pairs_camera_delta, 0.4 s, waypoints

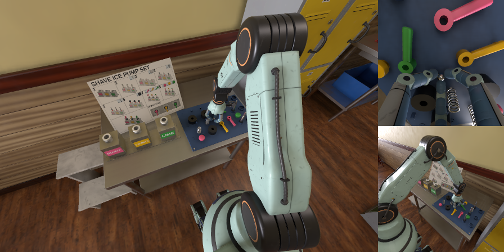R 147 -45 852, 0 54 84, -43 76 -49, 15, tips 0 -15 146, 13 8 147, -13 7 147. Base. Head -21 57. Camera 703, 0 -55 -84

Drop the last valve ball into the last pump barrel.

position x=+0 y=-3 z=-4 grip=-15 thumb thumb_x=+0 thumb_y=+7 thumb_z=-4 index index_x=-10 index_y=-6 index_z=-6 middle middle_x=+10 middle_y=-6 middle_z=-6 | base forward=+0 left=+0 turn_left=+0.0
